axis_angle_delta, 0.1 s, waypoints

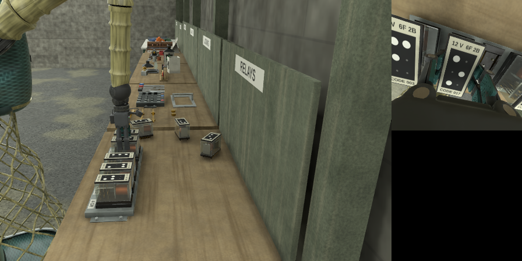R 479 -408 948, 2 0 -100, -44 -90 -1, 56. Base. Camera 57 -1673 1481, 49 80 -34, 85 -52 1

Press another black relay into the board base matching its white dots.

position: 0.0 0.0 0.4; rotation: 0.59 0.81 -0.06 0.7; gripper: 6.8
base: 0.0 0.0 0.0
